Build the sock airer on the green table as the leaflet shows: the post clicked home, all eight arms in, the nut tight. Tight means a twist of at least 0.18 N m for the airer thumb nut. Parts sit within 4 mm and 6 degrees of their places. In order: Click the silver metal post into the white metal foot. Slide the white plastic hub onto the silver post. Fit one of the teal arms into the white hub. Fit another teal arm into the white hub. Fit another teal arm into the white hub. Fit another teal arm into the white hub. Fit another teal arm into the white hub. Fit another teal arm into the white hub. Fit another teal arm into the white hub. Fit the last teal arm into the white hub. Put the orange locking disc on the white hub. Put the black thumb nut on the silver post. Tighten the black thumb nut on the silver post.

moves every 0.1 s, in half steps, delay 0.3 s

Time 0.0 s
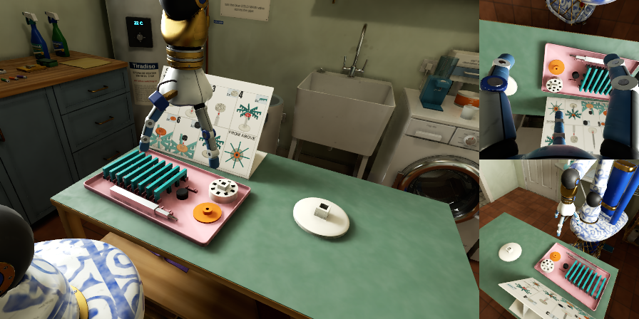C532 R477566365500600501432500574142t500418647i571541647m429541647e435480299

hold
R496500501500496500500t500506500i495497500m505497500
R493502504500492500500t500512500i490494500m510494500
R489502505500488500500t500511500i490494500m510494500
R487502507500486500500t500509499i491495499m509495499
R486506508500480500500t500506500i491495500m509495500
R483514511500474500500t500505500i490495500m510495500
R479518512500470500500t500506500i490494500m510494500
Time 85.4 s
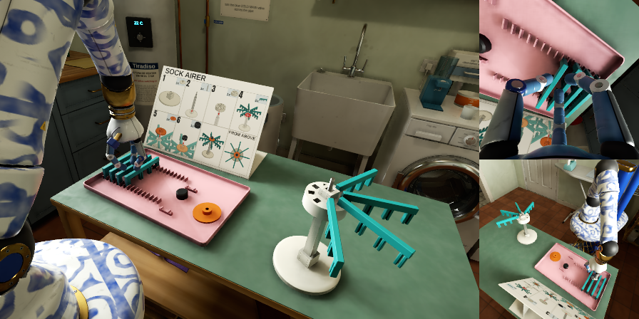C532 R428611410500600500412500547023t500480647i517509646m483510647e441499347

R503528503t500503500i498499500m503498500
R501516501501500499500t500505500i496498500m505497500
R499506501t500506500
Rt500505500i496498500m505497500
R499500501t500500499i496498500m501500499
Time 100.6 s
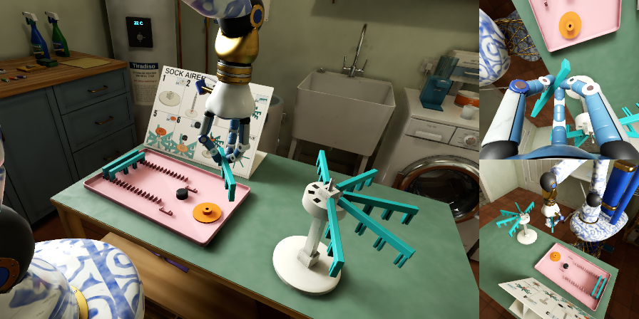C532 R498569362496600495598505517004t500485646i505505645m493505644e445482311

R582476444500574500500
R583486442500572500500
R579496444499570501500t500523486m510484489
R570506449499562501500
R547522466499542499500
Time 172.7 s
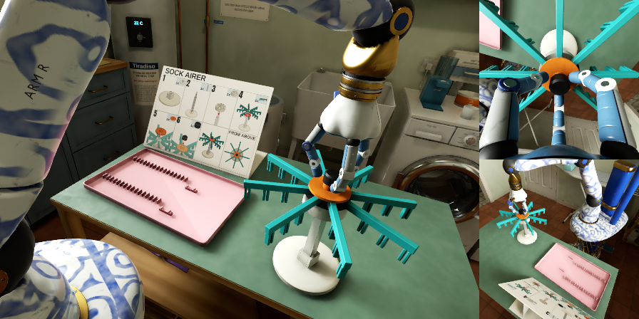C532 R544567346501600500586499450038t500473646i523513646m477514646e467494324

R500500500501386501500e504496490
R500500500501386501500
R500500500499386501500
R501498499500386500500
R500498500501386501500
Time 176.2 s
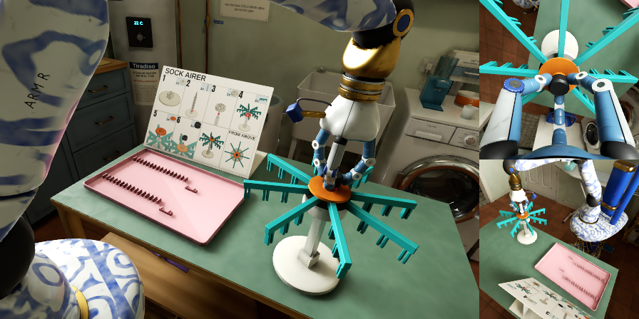C532 R545567346501600500562500579027t500479646i518511646m482511646e469492318

R499500499499614499500
R499500499499614499500
R499500499500614500500
R499500501501614499500
R499500501500614497500t500511495m513489493
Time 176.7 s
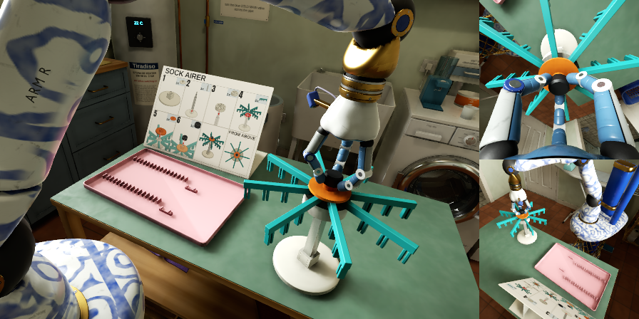C532 R545567346500600499599500488027t500479646i519511646m482511646e468493322

R499500499499614499500
R500500500500614500500
R500500500500614500500
R497500500499614499500
R499500501499614499500e492510530
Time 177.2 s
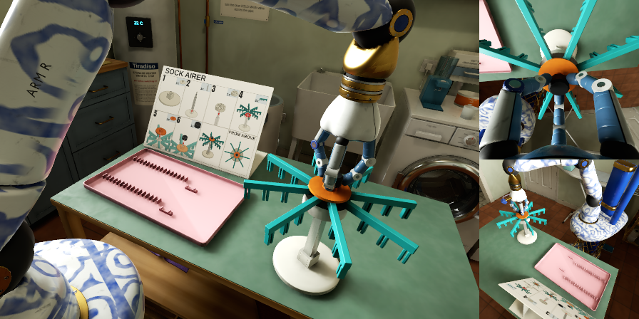C532 R545568346500600500541500409027t500478646i519511646m482511646e467494326

R500500500499614499500
R500500500500610500500
R500500500500592500500
R500500500499566499500
R500500500499536499500
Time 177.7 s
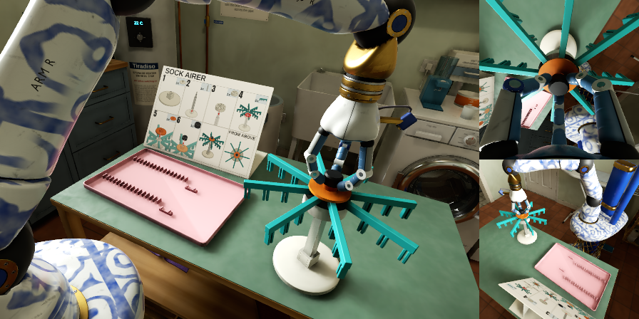C532 R545568346500600500451500413027t500478646i519511646m482511646e465497333

hold
hold
hold
R500498500t500506498i493496497m507495497
Rt500501500i499500500m501500500
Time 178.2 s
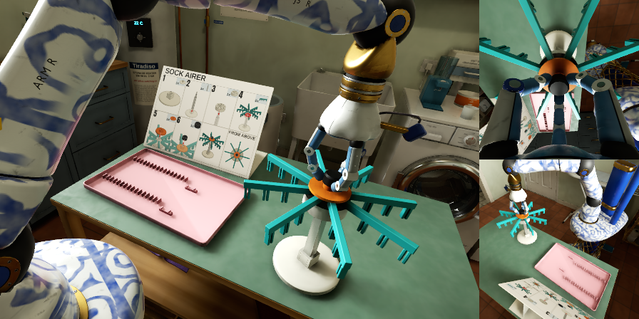C532 R545568346500600500415500448027t500478646i519511646m482511646e465498336

Rt500499500i501500500m499500500
R500498500500496500500t500498500i501501500m499501500
R500498500500476500500t500498499i501501499m498501499
R500498500500450500500t500498499i502501499m498501499
R499500499501418501500t500498500m498501500
R500500500501394501500t500499500
R501500499501384501500m498501500
R500500500500380500500t500499501i501501501
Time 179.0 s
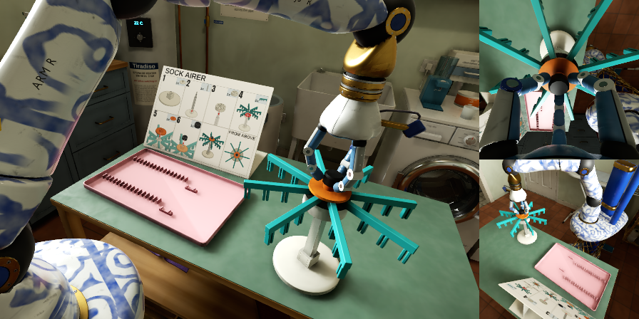C532 R545567346500600500422500438032t500475646i521513646m480512646e465498334

R500500500500378500500m498501500
R500500500499378501500i501501501
R500500500499380501500t500499500
R500500500501380501500i501500500
R499500499501378501500
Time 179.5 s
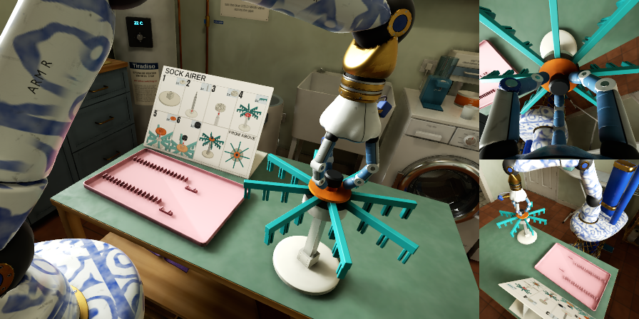C532 R544568346500600500508500400037t500474646i523513646m477513646e466495328

R500500500501380501500
R500500500499380501500
R501500499499380501500
R500500500501380501500e505498487
R500500500501380501500
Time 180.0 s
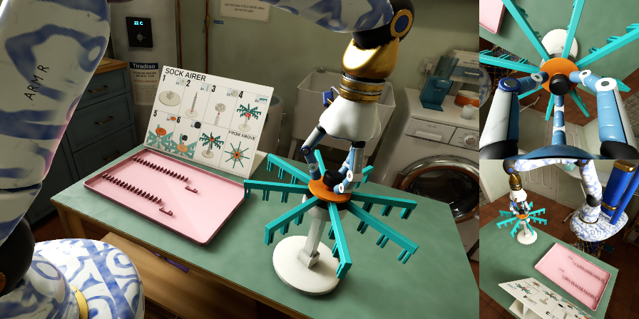C532 R544568346500600500596500471039t500472647i524514646m476514646e468493322

R500500500500378500500
R501498499500378500500
R500500500500380503500
R500500500500380503500
R500500500500378500500
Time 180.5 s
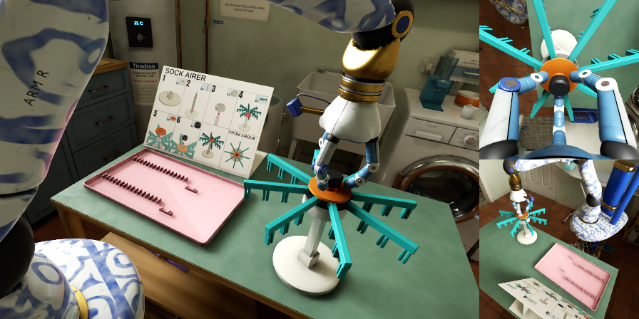C532 R545568346501600500570499571039t500472647i524514646m476514646e469492318

R500500500500380500500
R500500500500380500500
R500500500501382501500t500503500i498499500m501499500
R499498499500402500500t500505500i496498500m503498500
R500498500500430500500t500505500i496498500
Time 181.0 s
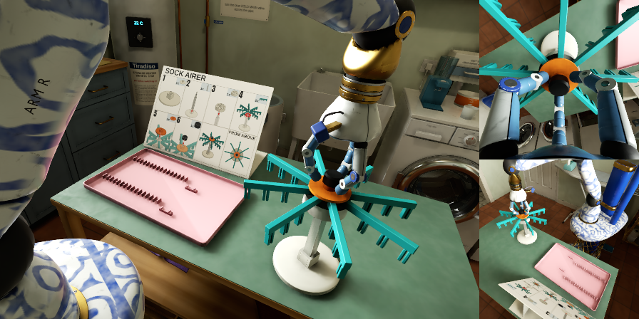C532 R545568346500600500469500595039t500472647i524514646m476514646e471492314

R499500501500462500500t500505500i496498500m503498500
Rt500500499i496498500m503498500
Ri496498500m499501500
R500500500500504500500t500502500i499500500m501500500
R500500500500522500500t500514495i487493493m514493494
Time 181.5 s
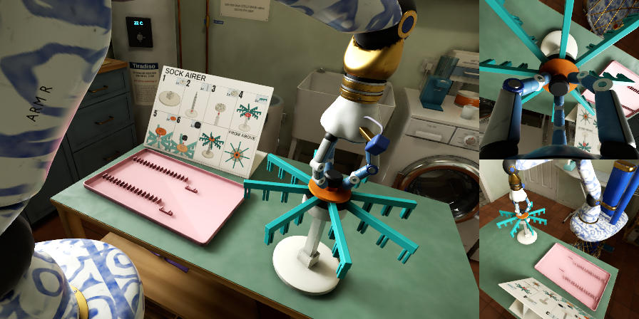C532 R545568346500600500412500548031t500477647i520512646m479512646e473492311

R500502500500544500500t500522490i477487485m525486486
R500504500500572500500t500519491i478487487m522487488
R499504501500594500500t500521490i476486485m524486486
R499506501500604500500t500522489i474485483m525485484
R500508500500606500500t500525487i471484480m528483481
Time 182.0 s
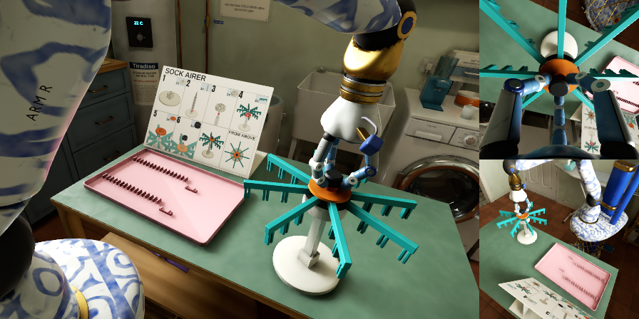C532 R545568346500600500420500560027t500479646i518510646m481511646e472492311

R500508500500608500500t500527485i468482477m531482478
R500508500500606500500t500528484i467481475m532482477
R500508500500606500500m532482476
R500508500499606501500
R500508500499608501500e494504525
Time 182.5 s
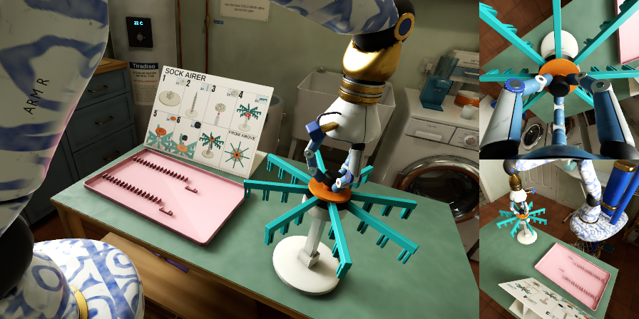C532 R545568346501600501498499600026t500479646i517510646m481510645e471492314

R500508500500608500500
R500508500499610499500
R500508500499614499500
R500506500499616499500
R500506500500616500500
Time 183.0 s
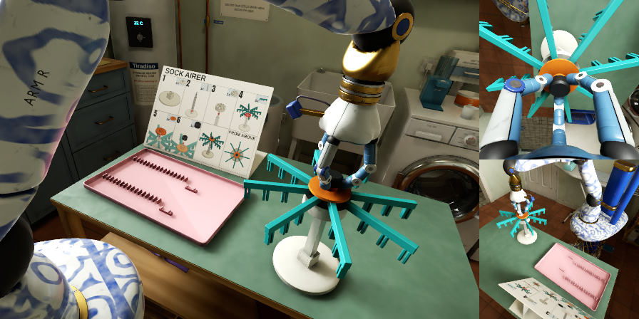C532 R544568346500600500575500567025t500480645i518511646m481510645e469492319

R501508499500616500500
R501508499500616500500
R500506500499614499500
R500506500499612499500
R501506499499594501500t500527485i464485475m528477478
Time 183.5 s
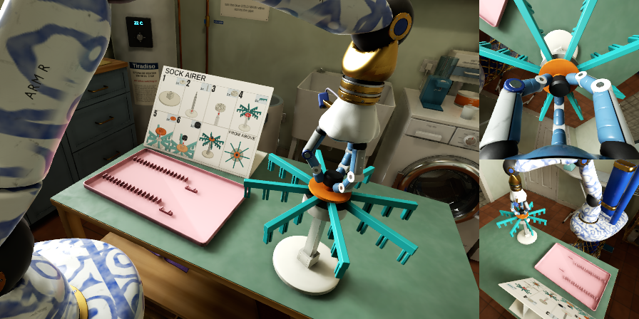C532 R544568346500600500596500470025t500480645i518510646m482511645e468493324

R500506497499570501500i462490475m525473478
R501504499500538500500i460493475m521471479
Ri460495475m520469479
hold
Rt501526485i459496476m520468479
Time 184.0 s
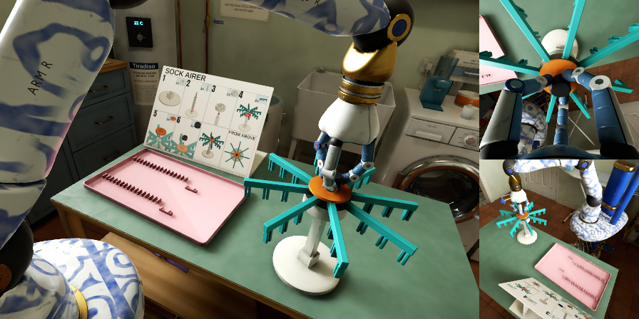C532 R544569346499600500530500405025t500481645i522502644m489517644e467495328

Rt501526485i459497476m520467478
hold
Rt501520490i466496482m519473483
Rt500507497i489498496m507492496
R499502499t500499500i501500500m500501500
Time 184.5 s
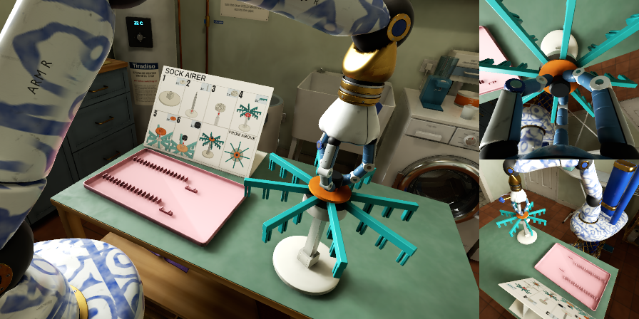C532 R544569346500600501524501403025t500481645i521503644m487516644e466495328

Rt500499500m499501500
R500502500t500499500i500501500m498500500
Rt500498500i500502500m498500500
Rt500494500i504505501m494501501
Rt500487500i510511501m485504501
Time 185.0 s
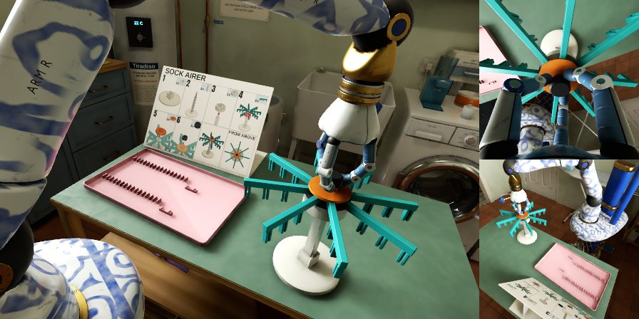C532 R544569346500600500524500403029t500479646i523503645m487518645e466495328

R500498500i509514501m486501501
R500480500t500493501i505510501m490500501
R499460501i501505501m495498501
R487434507
R471418519i499501500
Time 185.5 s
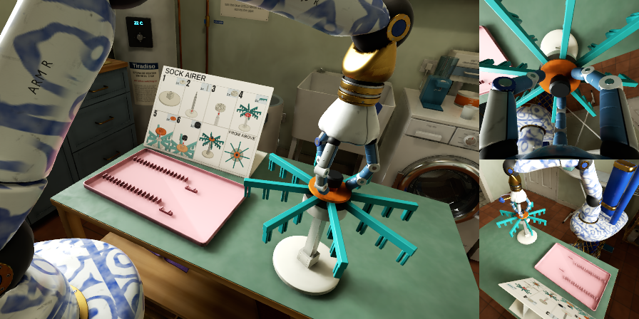C532 R544568346500600500524500403053t500466646i532515646m473520646e466495328

R445426538m499500500
R424444551t500499500
R415458556
R420464555
R438474543
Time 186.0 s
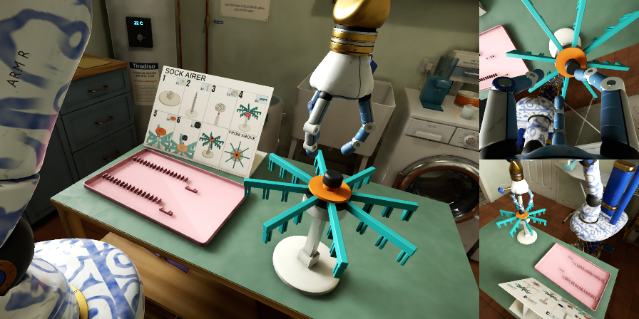C532 R536551352500600500524500403056t500465647i531518647m469518647e461491326

R458484529
R480492514
R493498504
R500500500500500500500
hold
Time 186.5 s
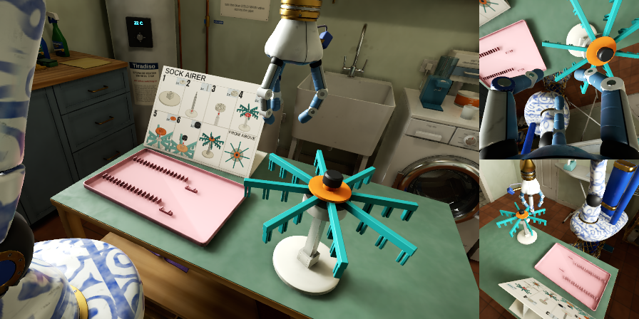C532 R520544363500600500524500403056t500464647i531518647m469518647e450486322

hold
hold
hold
hold
hold
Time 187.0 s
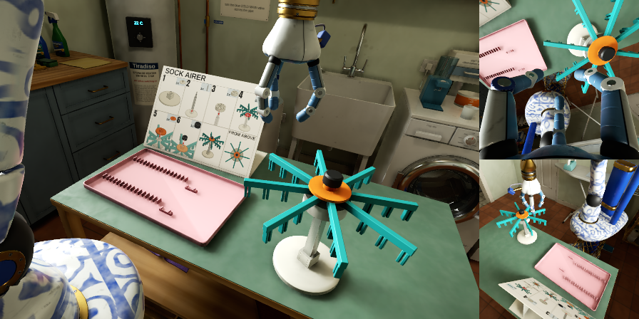C532 R520544363500600500524500403056t500464647i531518647m469518647e450486322

hold
hold
hold
